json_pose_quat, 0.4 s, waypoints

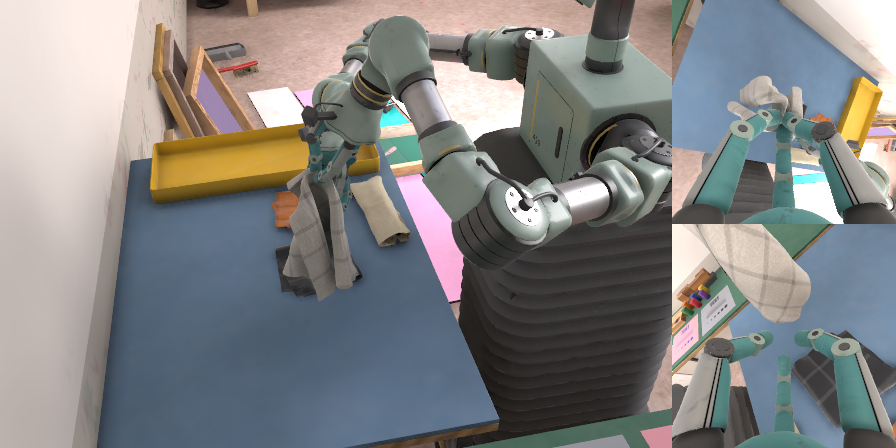R 517 -17 175, 19 85 -50, 38 -53 -76, 28, tips 0 -22 146, 19 11 145, -19 11 146. L 541 138 365, 49 -15 -86, 72 -48 49, 2, tips 0 5 148, 9 -6 150, -9 -6 149. Base. Camera 609 1028 961, -8 -78 -62, -99 14 -5
{"right": {"position": [0.517, -0.017, 0.175], "rotation": [0.470, -0.856, -0.123, -0.176], "gripper": 0.028, "thumb": [0.000, -0.022, 0.146], "index": [0.019, 0.011, 0.145], "middle": [-0.019, 0.011, 0.146]}, "left": {"position": [0.541, 0.138, 0.365], "rotation": [0.190, 0.842, 0.471, 0.182], "gripper": 0.002, "thumb": [0.000, 0.005, 0.148], "index": [0.009, -0.006, 0.150], "middle": [-0.009, -0.006, 0.149]}, "base": [0.000, 0.000, 0.000]}

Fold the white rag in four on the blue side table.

{"right": {"position": [0.522, -0.009, 0.204], "rotation": [0.490, -0.854, -0.117, -0.130], "gripper": 0.026, "thumb": [0.000, -0.022, 0.147], "index": [0.019, 0.011, 0.147], "middle": [-0.019, 0.011, 0.147]}, "left": {"position": [0.541, 0.144, 0.358], "rotation": [0.207, 0.892, 0.375, 0.144], "gripper": 0.018, "thumb": [0.000, -0.014, 0.136], "index": [-0.017, 0.010, 0.131], "middle": [0.016, 0.009, 0.131]}}
